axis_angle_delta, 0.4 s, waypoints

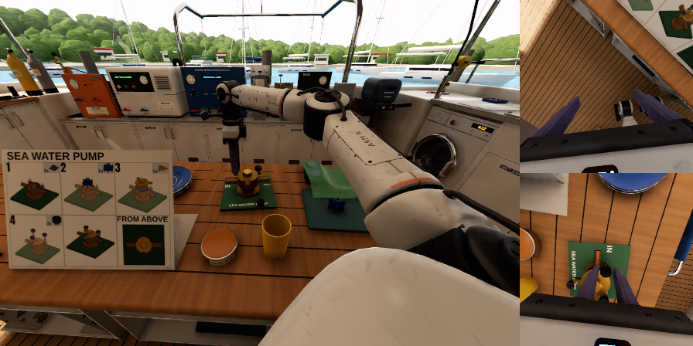R 590 -408 110, 0 0 -100, 69 -73 0, 34. L 469 260 160, 0 0 -100, 0 -100 0, 128. Base. Head -46 33. Camera 132 -64 446, 58 -61 -54, -72 -69 0

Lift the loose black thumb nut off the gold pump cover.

right position: 0.0 0.0 0.0; rotation: -0.10 -0.13 0.99 0.1; gripper: 0.0
left position: 0.1 -0.1 0.0
base: 0.0 0.0 0.0
